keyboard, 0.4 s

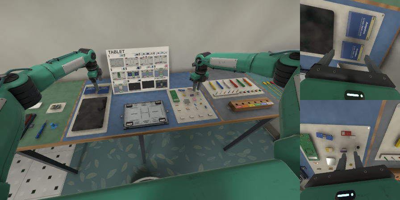R 325 528 587, 5 99 -15, 94 1 34, 24. L -361 509 619, 0 100 -1, -13 1 99, 98. Base. Camera 573, 0 74 67, 100 0 0

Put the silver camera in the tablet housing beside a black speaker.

R> d24 f15 w22 k1 e13 l1
